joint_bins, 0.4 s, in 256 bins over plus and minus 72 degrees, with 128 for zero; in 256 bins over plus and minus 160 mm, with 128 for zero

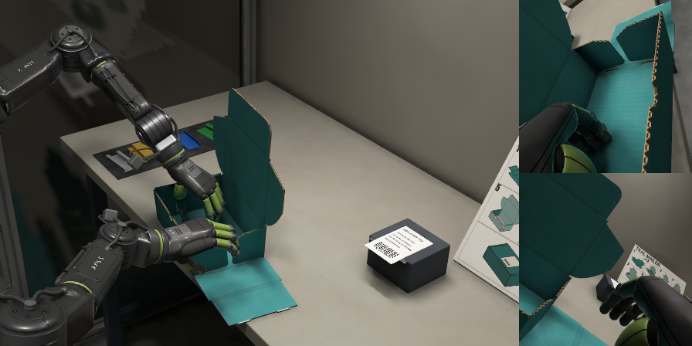R joints 96 57 -106 128 14 -49 89, 514 -123 103, 49 23 -84, 80 27 54, 50, tips 15 16 124, 21 80 125, 4 81 125, -13 80 122, -27 82 109. L joints 110 43 -124 107 77 -34 35, 509 131 18, 0 1 -100, -80 61 0, 42, tips 15 -19 125, 21 -76 125, 4 -76 125, -12 -76 122, -28 -78 110. Torso joints 293. Base. Camera 374 -1272 960, 17 85 -50, 98 -19 1

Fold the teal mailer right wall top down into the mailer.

90 137 135 132 57 118 164 133 128 127 128 128 128 128 128 127 128 128 128 128 128 128 128 128 128 128 128 128 128 128 115 128 129 128 128 129 129 128 128 128 128 128 128 128 128 128 128 128 128 128
